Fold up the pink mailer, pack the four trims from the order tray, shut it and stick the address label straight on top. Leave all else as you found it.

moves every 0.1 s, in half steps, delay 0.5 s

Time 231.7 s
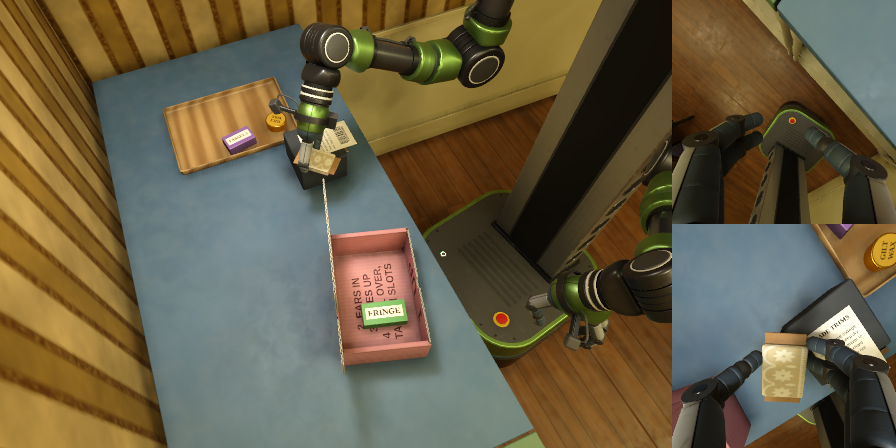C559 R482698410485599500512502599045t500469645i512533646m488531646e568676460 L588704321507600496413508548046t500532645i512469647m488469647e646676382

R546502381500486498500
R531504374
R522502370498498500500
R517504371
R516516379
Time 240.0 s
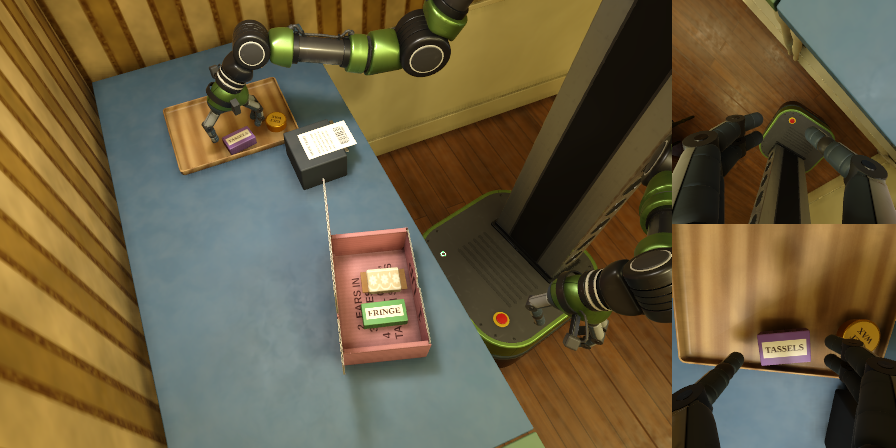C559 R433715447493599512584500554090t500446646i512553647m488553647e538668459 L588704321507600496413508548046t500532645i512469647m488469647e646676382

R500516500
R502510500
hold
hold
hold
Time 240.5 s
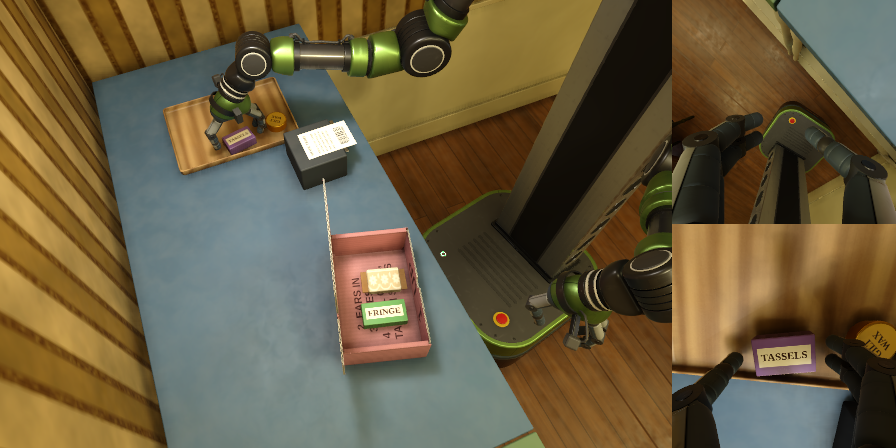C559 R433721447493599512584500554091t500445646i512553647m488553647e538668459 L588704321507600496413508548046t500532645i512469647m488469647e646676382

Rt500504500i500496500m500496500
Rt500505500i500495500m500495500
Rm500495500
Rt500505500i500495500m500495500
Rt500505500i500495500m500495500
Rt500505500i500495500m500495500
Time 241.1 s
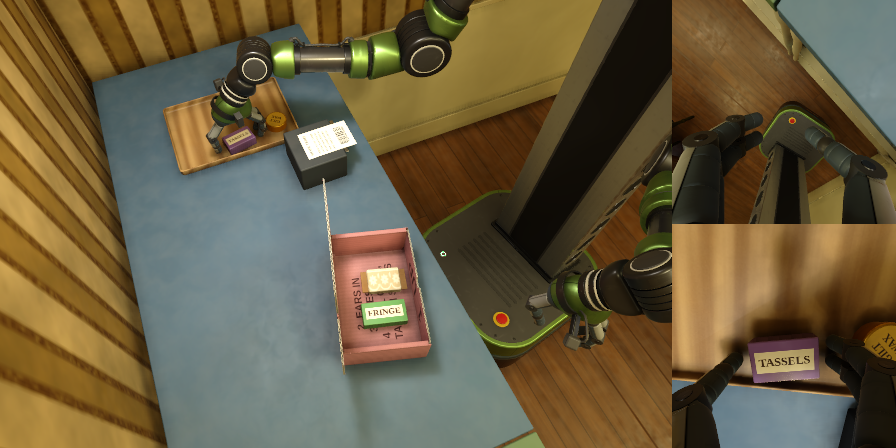C559 R433723447492599512584500554090t500446646i512553647m488553647e538668459 L588704321507600496413508548046t500532645i512469647m488469647e646676382

Rt500505500i500495500m500495500
Rt500505500i500495500m500495500
Rt500505500i500495500m500495500
Rt500505500i500495500m500495500
Rt500501500i500499500m500499500
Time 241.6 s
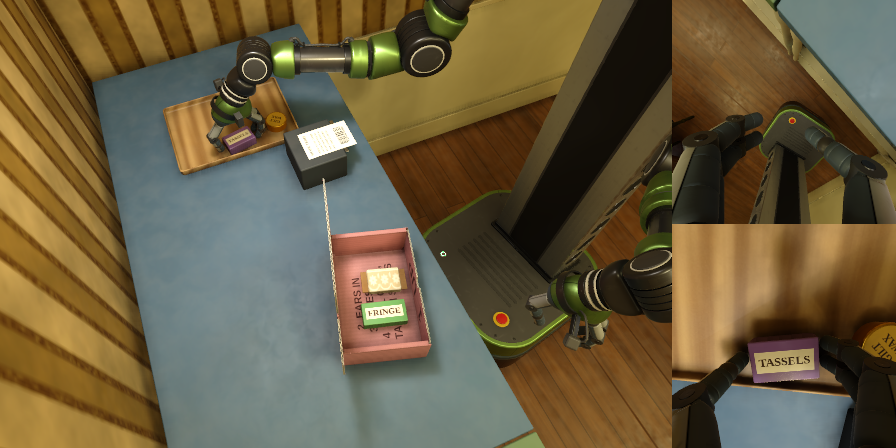C559 R433723447492599512584500554075t500454646i512545647m488545647e538668459 L588704321507600496413508548046t500532646i512469647m488469647e646676382

Rt500505500i500496500m500496500
Rt500509499i500494500m500494500
Rt500511498i500492499m500492499
R502494500t500511498i500492499m500491499
R502470500i500491499
R502440500t500510499
R500410500
R502400498
R502426498
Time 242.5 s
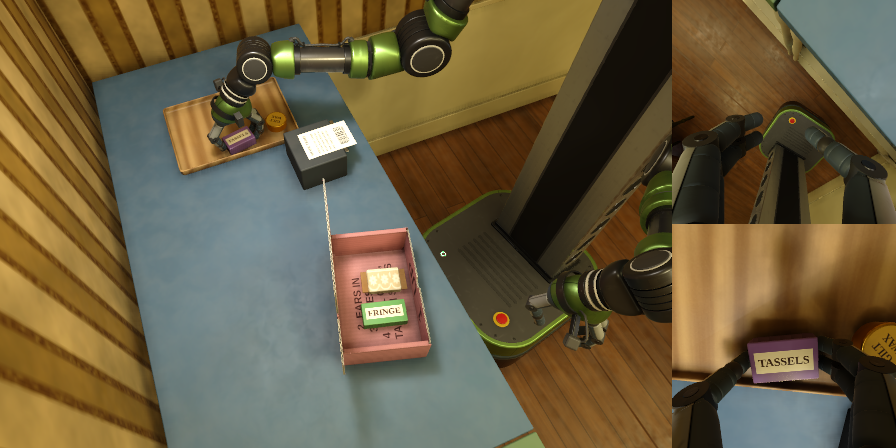C559 R433723447492599512584500554065t500459645i512541647m488541647e538668459 L588704321507600496413508548046t500532645i512469647m488469647e646676382

R502462500
hold
hold
R502498500
R507496497500498500500
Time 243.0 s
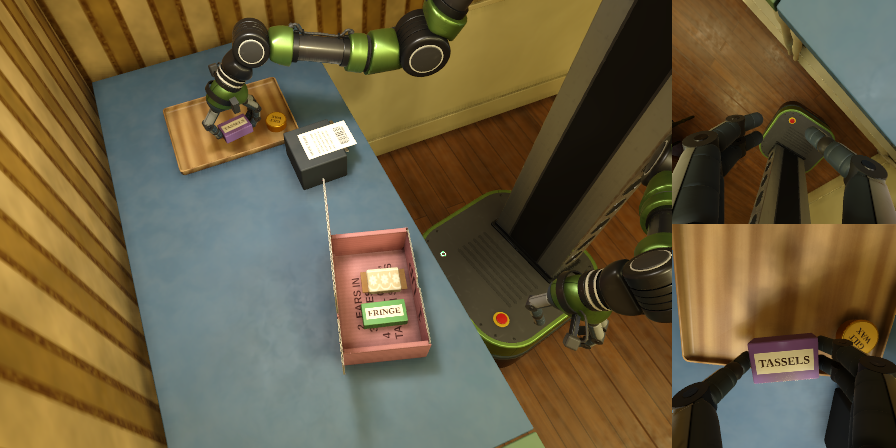C559 R433708447492599512584500554065t500459645i512541647m488541647e537667459 L588704321507600496413508548046t500532646i512469647m488469647e646676382

R530482482500488500500
R560468465500476500500
R588460448500466500500
R602464439500460500500
R609476434500456500500
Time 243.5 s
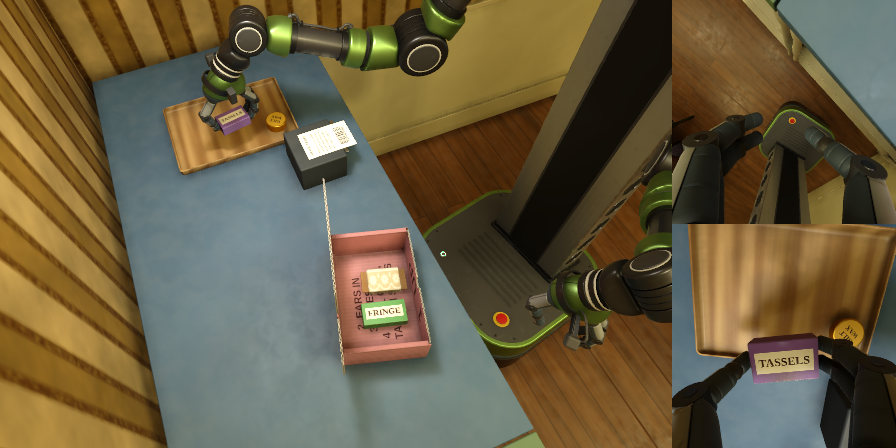C559 R433706447492599512584500554065t500459645i512541647m488541647e536667459 L588704321507600496413509548046t500532646i512469647m488469647e646676382

R611488432500456498500
R613496433500454498500
R614498431498454498500
R614500431498454498500
R614500431498454498500
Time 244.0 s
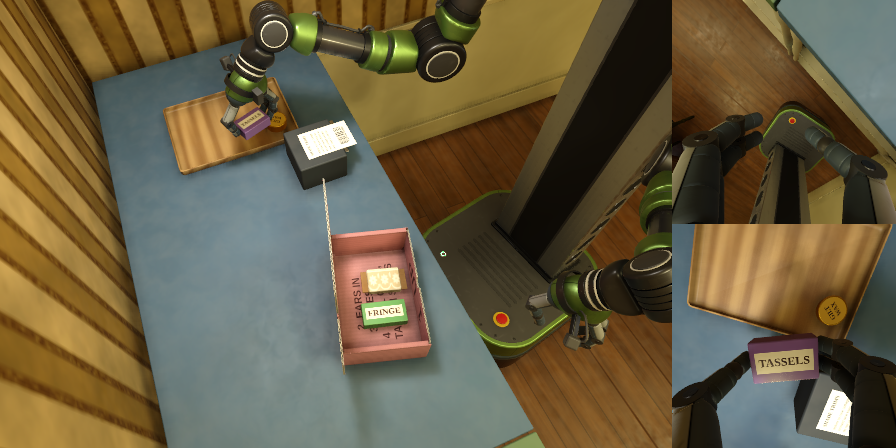C559 R450699436489599510568500573065t500459645i512541647m488541647e549672458 L588704321507600496413509548046t500532645i512469647m488469647e646676382

R614500431500454498500
R614498431500454500500
R613500433500456498500
R612500430498456498500
R607500425498458498500
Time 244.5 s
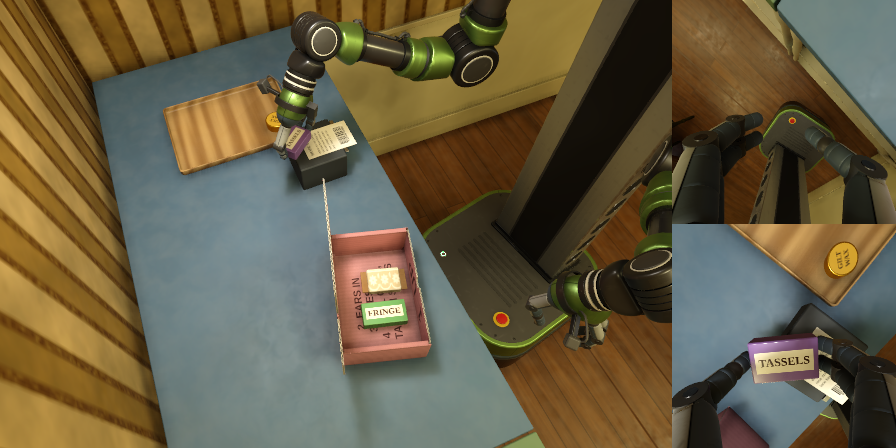C559 R475699421487599506539499592065t500459645i512541647m488541647e565676459 L588704321507600496413509548046t500532645i512469647m488469647e646676382

R598500416498462498500
R581500400498470500500
R565502389498478500500
R547502379
R533502374
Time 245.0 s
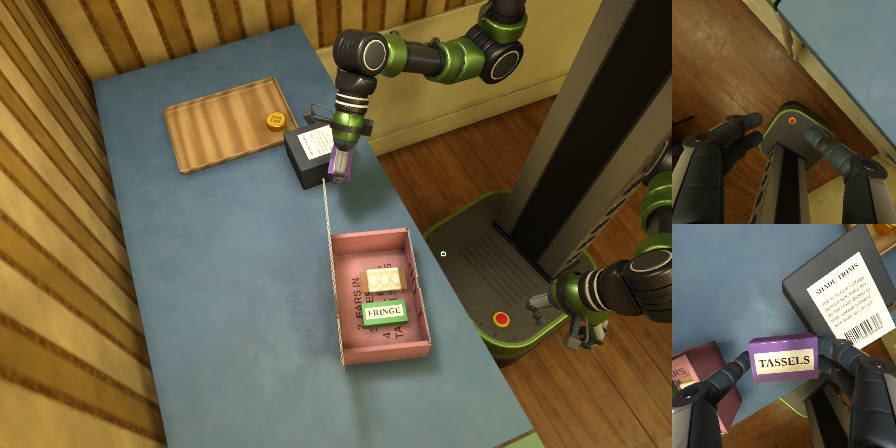C559 R499699405486599502506499600065t500459645i512541647m488541647e576676463 L588704321507600496413508548046t500532645i512469647m488469647e646676382

R526502371498498498500
R522502370
R521502372
R521502372
R521502372
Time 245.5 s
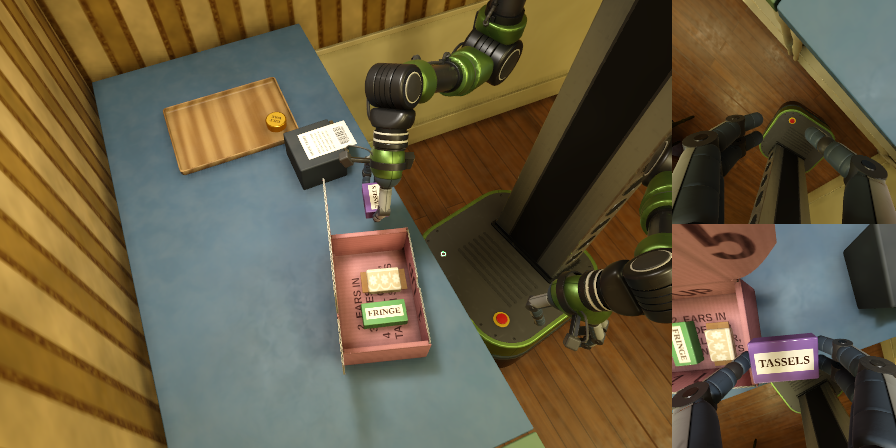C559 R513699380486599500490499600065t500459645i512541647m488541647e572676458 L588704321507600496413509548046t500532646i512469647m488469647e646676382

R521506376
R516530401
R512558431
R507574465
R502576488
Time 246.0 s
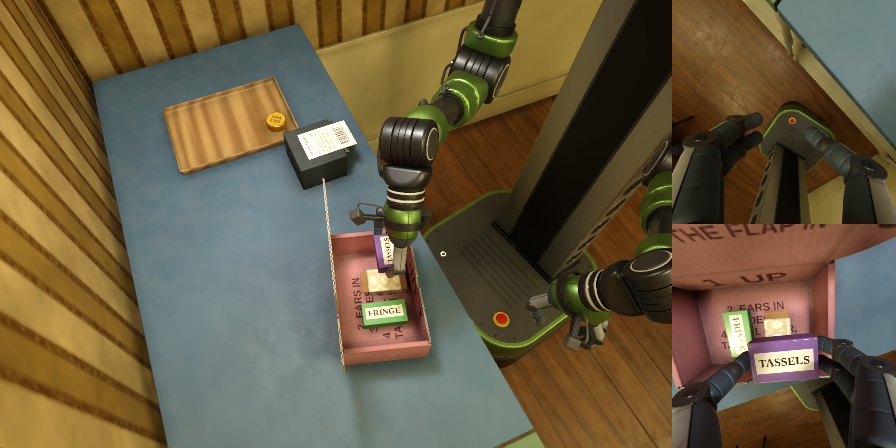C559 R517700351487599500490499599065t500459645i512541647m488541647e564672440 L588704321507600496413508548046t500532645i512469647m488469647e646676382

R500562500
R499546504
R499526504
hold
hold
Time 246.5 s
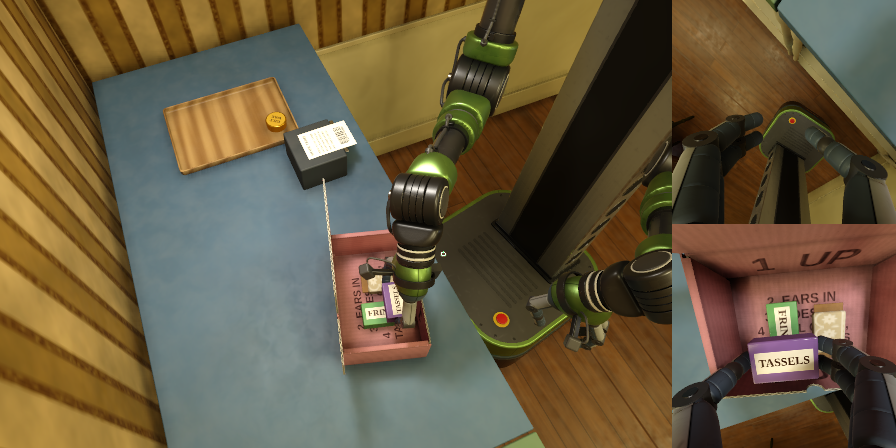C559 R520712336487599500490499599065t500459645i512541647m488541647e562669431 L588704321507600496413508548046t500532645i512469647m488469647e646676382

hold
hold
hold
hold
R499500504
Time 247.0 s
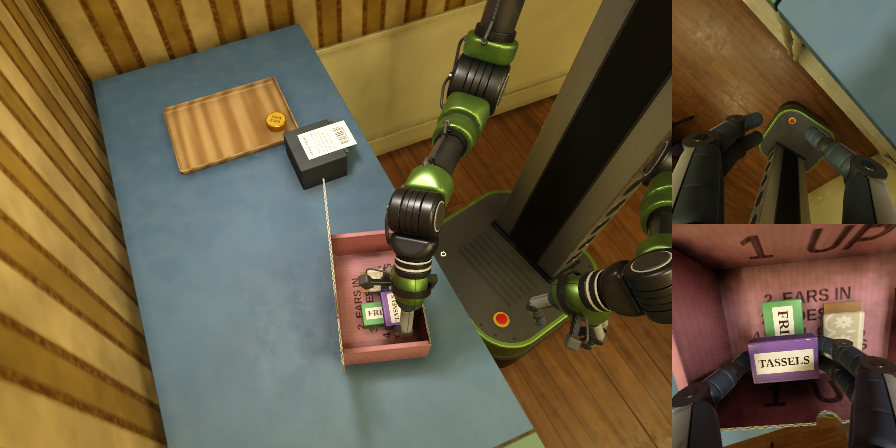C559 R519718336487599499490500599065t500459645i512541647m488541647e562670432 L588704321507600496413508548046t500532645i512469647m488469647e646676382

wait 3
Rt500507500i500493500m500493500
R502502502t500502500i500498500m500498500
Rt500499500i500501500m500501500
R502496502t500498500i500502500m500502500
R502470502t500497500i500504500m500504500
R499436504t500497500i500504500m500504500
R497404514
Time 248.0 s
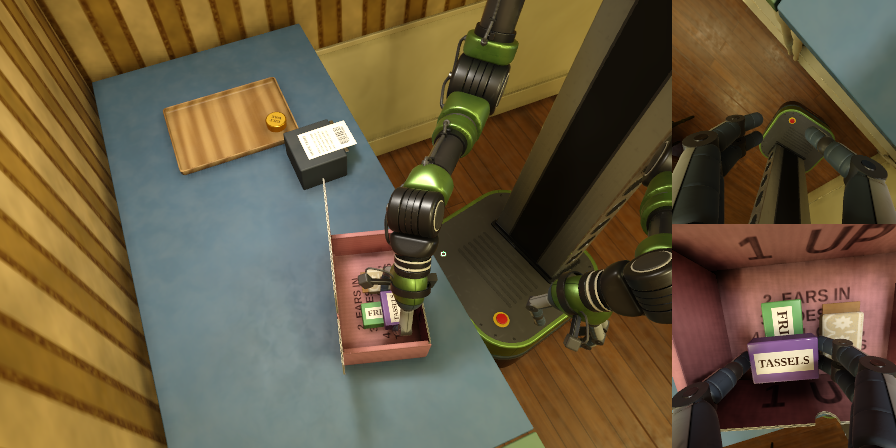C559 R519718336487599499490500599067t500458645i512541647m488541647e562670432 L588704321507600496413508548046t500532646i512469647m488469647e646676382

R495396534t500498500
R490422569
R485458605
R483486629
R481494637
R481498637
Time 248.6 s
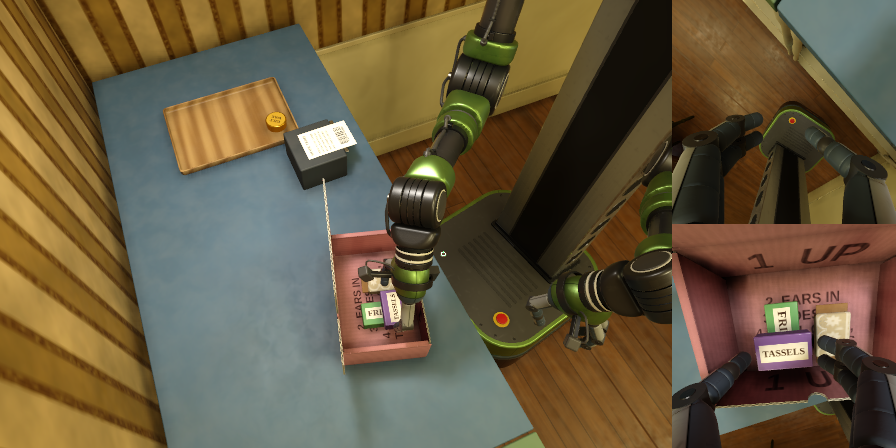C559 R519707337486599499490500599074t500454645i512545647m488545647e562670432 L588704321507600496413508548046t500532646i512469647m488469647e646676382

R481498635
R481498635
R479498635
R472496633
R462496629
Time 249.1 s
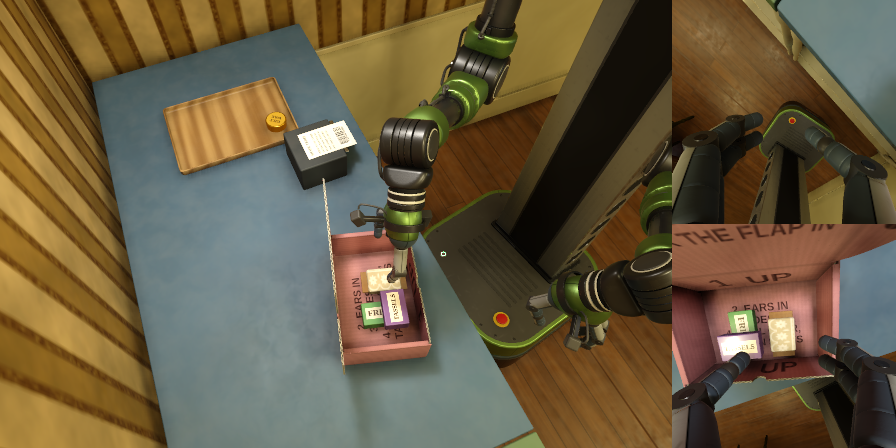C559 R515699361487599498490500599075t500454645i512546647m488546647e567675449 L588704321507600496413508548046t500532645i512469647m488469647e646676382

R449496624502502500500
R436498618
R425498611
R416496606
R412496605502502502500
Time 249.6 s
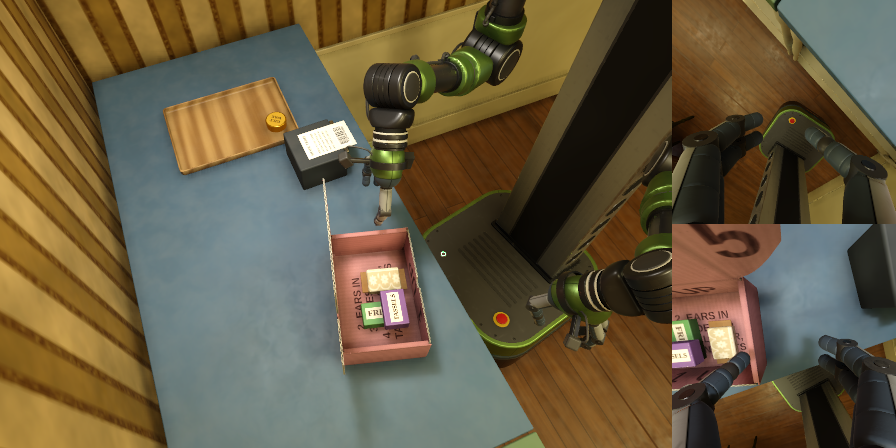C559 R509699394487599498490500599075t500454645i512546647m488546647e577676463 L588704321507600496413508548046t500532645i512469647m488469647e646676382

R412496605
R412496605502502500500
R412496603502502500500
R412496603
R412496603502502500500
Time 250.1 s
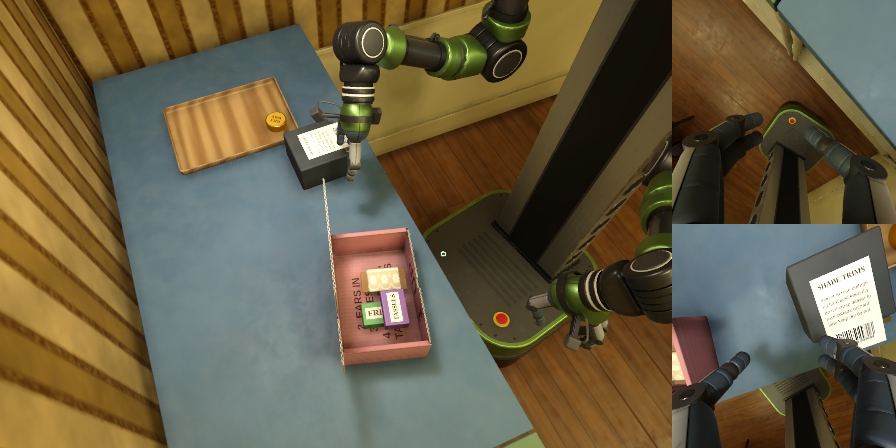C559 R495698416487599498491500600075t500454645i512546647m488546647e574676463 L588704321507600496413508548046t500532645i512469647m488469647e646676382

R412494603
R415498601502504500500
R420518594
R433542582
R457560555
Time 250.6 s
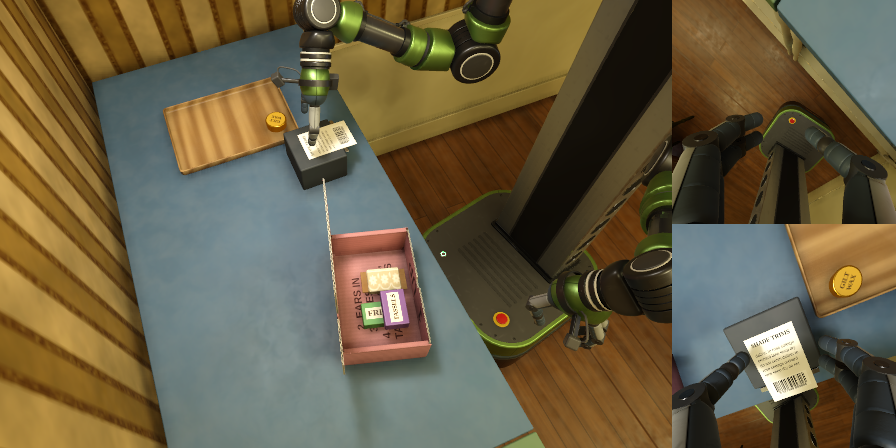C559 R475698439486599499492500600075t500454645i512546647m488546647e559675463 L588704321507600496413508548046t500532646i512469647m488469647e646676382

R478562528
R494544509
hold
R504504501500500502500
hold
